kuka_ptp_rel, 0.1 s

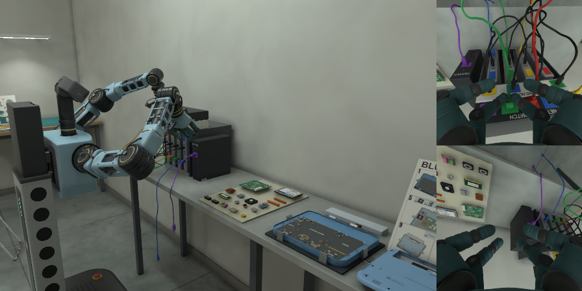R joints 136 80 -93 111 106 -96 -75, 433 -335 1016, 50 18 -85, -34 94 0, 36, tips 19 -26 111, 19 26 111, -19 18 131, -19 -18 131. L joints 137 -11 -107 43 120 -99 -42, 511 -44 1055, 36 11 -93, 1 99 12, 37, tips 19 27 111, 19 -26 111, -19 -8 129, -19 9 128. Torso joints 472. Base. Camera -317 -1495 1324, 60 77 -24, 79 -62 -1

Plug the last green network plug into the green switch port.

R: GRIP(36.5)
L: PTP_REL {A1 -0.61, A2 0.19, A3 1.43, A4 0.05, A5 -1.52, A6 -0.49, A7 0.29}
L: GRIP(37.1)
